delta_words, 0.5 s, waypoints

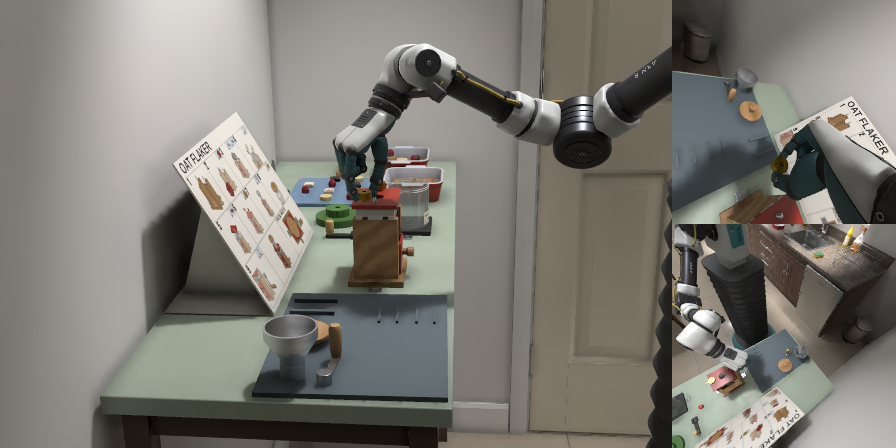R 31 417 1409, -1 100 1, -83 0 -55, 9, tips 15 29 124, 15 63 125, 7 45 63, -10 42 56, -22 41 51. Base. Camera 609, -1 32 95, 100 4 0

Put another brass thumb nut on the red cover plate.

R right 10 up 20 away 29 ccw 23 close 9t501517495i502484495m500500500r500500500l501499501 B500500500
